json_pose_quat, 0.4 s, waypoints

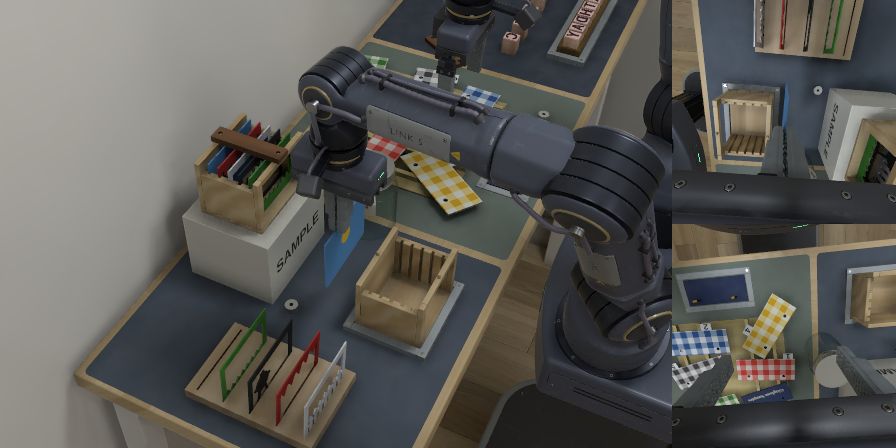R 377 4 254, 0 0 -100, 0 100 0, 110. L 421 307 220, 1 -4 -100, 100 0 1, 2. Base. Camera 53 1018 1027, 33 -62 -71, -89 -46 0
{"right": {"position": [0.377, 0.004, 0.254], "rotation": [0.001, 0.000, -1.000, 0.001], "gripper": 0.110}, "left": {"position": [0.421, 0.307, 0.220], "rotation": [0.017, 0.707, 0.707, -0.010], "gripper": 0.002}, "base": [0.000, 0.000, 0.000]}

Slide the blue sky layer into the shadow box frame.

{"right": {"rotation": [0.001, 0.000, -1.000, 0.000]}, "left": {"position": [0.384, 0.260, 0.205], "rotation": [0.019, 0.707, 0.707, -0.017], "gripper": 0.000}}
